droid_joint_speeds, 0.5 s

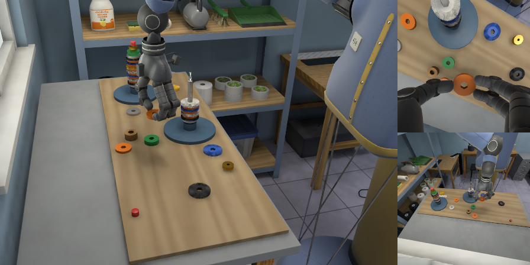R joints 120 18 -120 107 -63 21 55, 725 -12 146, 1 1 -100, -52 85 0, 38, tips 0 -31 159, 15 29 160, -15 30 161. Torso joints 626. Base. Camera 732 974 668, -11 -85 -51, -99 12 2

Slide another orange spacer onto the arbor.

[0.25, 0.27, 0.10, 0.29, -0.15, 0.17, 0.45, 0.85, 0.000, 0.005, -0.002, 0.000, -0.007, -0.002, 0.000, -0.003, -0.002, -0.001, 0.000, 0.000, 0.000]
